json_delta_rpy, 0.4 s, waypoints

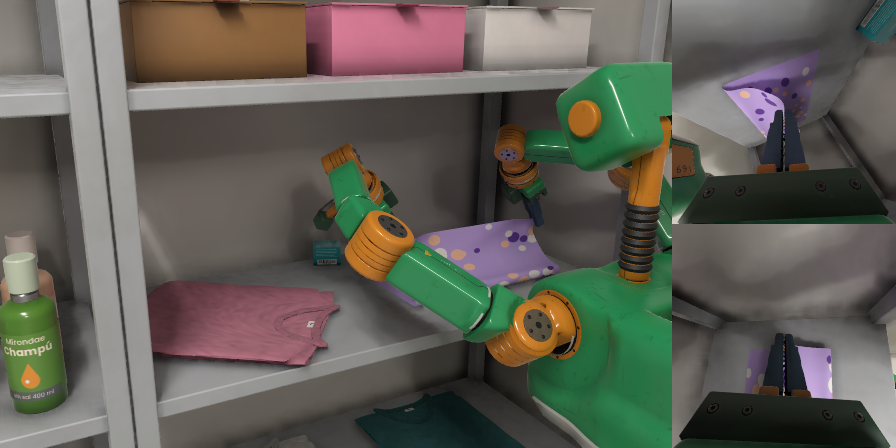R 426 -180 100, 26 -60 -76, -94 1 -33, 2. L 425 153 98, 26 -62 -74, 94 0 34, 2. Camera -501 742 453, 86 -43 -28, -45 -89 -1

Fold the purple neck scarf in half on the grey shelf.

{"right": {"position": {"x": 31.5, "y": 0.2, "z": -33.4}, "rotation": {"roll": 0.6, "pitch": -0.5, "yaw": 0.6}, "grip": 0.00}, "left": {"position": {"x": 31.0, "y": 0.3, "z": -32.6}, "rotation": {"roll": 0.0, "pitch": -0.3, "yaw": 0.3}, "grip": 0.00}}
